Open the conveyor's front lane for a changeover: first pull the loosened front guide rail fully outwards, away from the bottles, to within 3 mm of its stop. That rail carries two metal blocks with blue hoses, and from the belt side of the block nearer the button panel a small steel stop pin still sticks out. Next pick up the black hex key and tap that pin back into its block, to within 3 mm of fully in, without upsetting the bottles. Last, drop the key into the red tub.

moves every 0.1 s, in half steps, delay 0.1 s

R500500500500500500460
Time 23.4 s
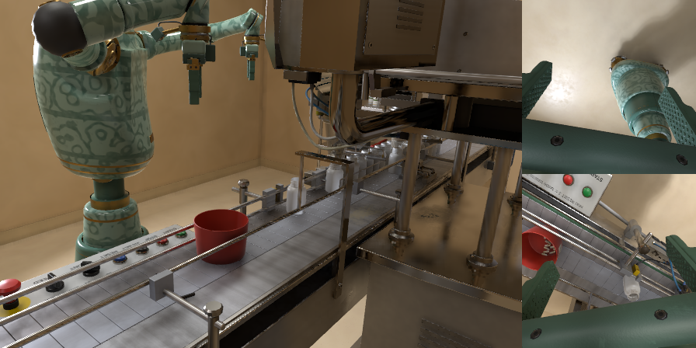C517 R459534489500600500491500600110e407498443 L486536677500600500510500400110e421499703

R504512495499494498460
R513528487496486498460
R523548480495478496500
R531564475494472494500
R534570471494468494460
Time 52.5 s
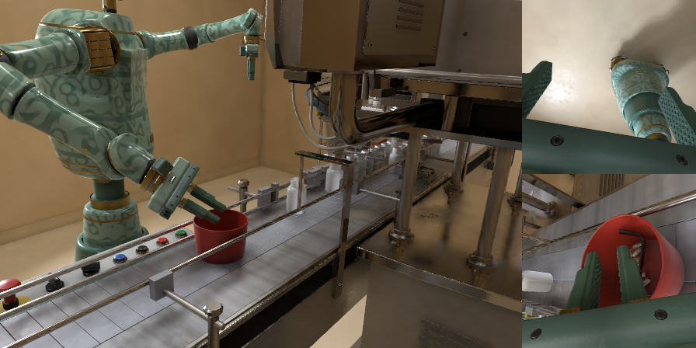C517 R478583438585552499466554423018e370516443 L486536677500600500510500400110e421499703

hold
hold
R493490500
R481474500
R468458499
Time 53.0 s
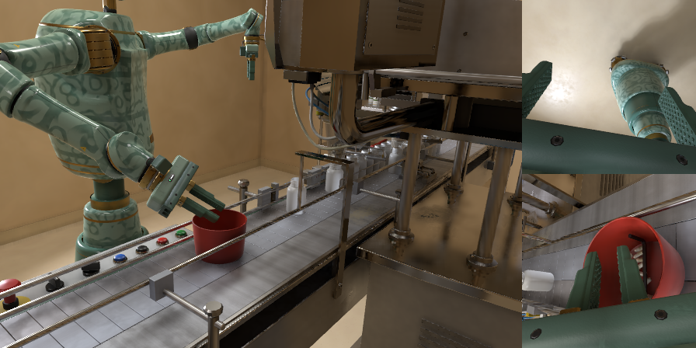C517 R476581438585552499466554423018e368514443 L487536677500600500510500400110e421499703

R460444500
R458436501
R459436503
R465446501
R473458499
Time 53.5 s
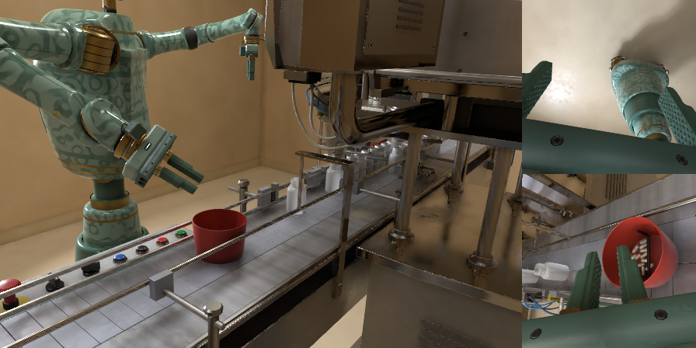C517 R465565438585553499465554423018e358497447 L486536677500600500510500400110e421499703

R483474499
R493490500
hold
hold
hold
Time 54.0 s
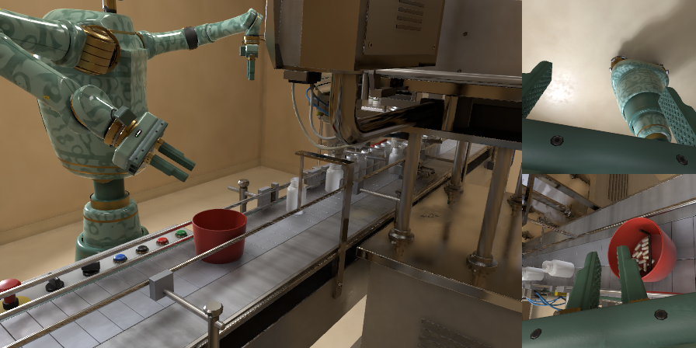C517 R463561438585552499466554423018e356494449 L486536677500600500510500400110e421499703

hold
hold
hold
hold
hold
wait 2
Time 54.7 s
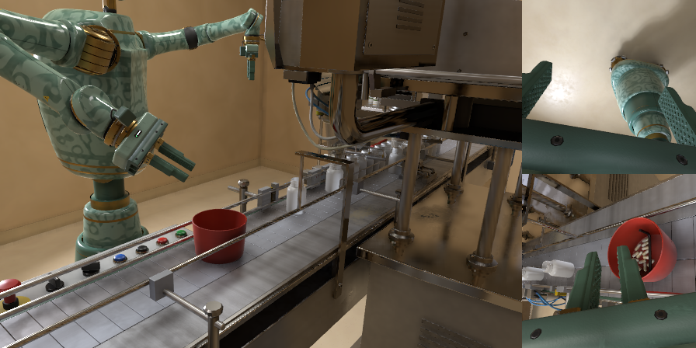C517 R463561438585552499466554423018e356494449 L486536677500600500510500400110e421499703

hold
hold
hold
hold
hold
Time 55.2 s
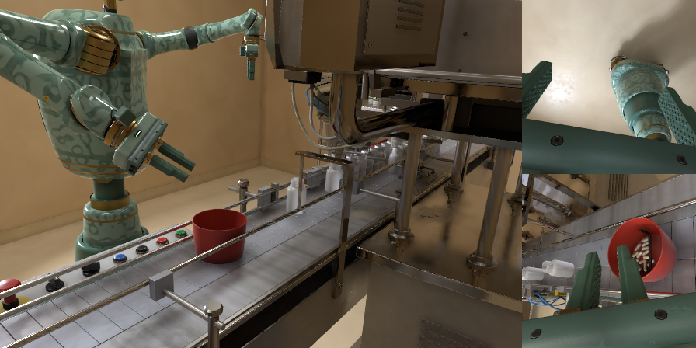C517 R463561438585552499466554423018e356494449 L486536677500600500510500400110e421499703

hold
hold
hold
hold
hold
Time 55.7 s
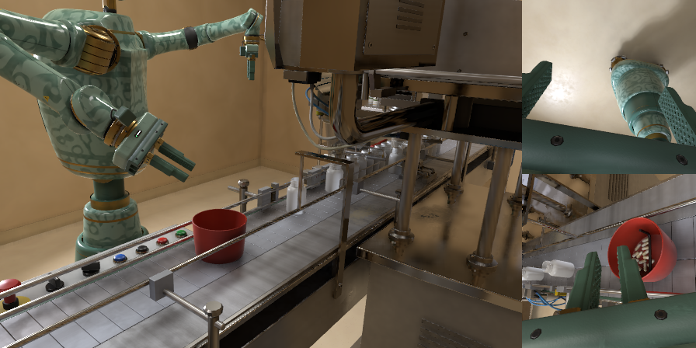C517 R463562438585552499466554423018e356494449 L486536677500600500510500400110e421499703

done
